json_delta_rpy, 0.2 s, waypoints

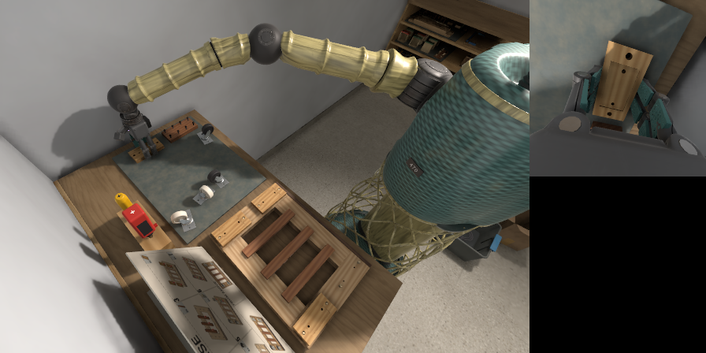R 989 -490 890, 1 -1 -100, 45 -89 1, 57. Base. Camera 821 259 1652, -25 -52 -81, -94 33 8

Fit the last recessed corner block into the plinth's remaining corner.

{"arm": {"position": {"x": -1.1, "y": 1.7, "z": 21.9}, "rotation": {"roll": 0.0, "pitch": -0.3, "yaw": -0.1}, "grip": 0.42}}
